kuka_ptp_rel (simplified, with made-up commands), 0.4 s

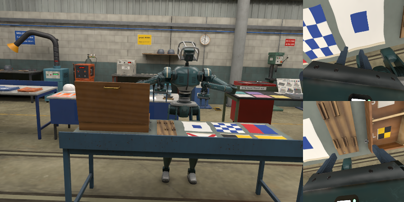R joints 44 61 -38 123 78 -110 50, 367 -289 230, -1 -1 -100, 0 -100 1, 110. L joints 64 43 -74 128 73 -100 51, 333 136 185, 0 -1 -100, -51 -86 0, 34. Torso joints 483. Base. Camera 2496 -371 663, -98 0 -20, -1 100 3

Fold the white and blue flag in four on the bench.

R: PTP_REL {A1 0.05, A2 -0.05, A3 -0.02, A4 0.06, A5 0.00, A6 -0.07, A7 0.09}
L: PTP_REL {A1 -0.02, A2 0.09, A3 0.02, A4 0.06, A5 0.00, A6 0.04, A7 -0.03}
SET_base({forward -0.2, left 35.4, turn_left 0.00})
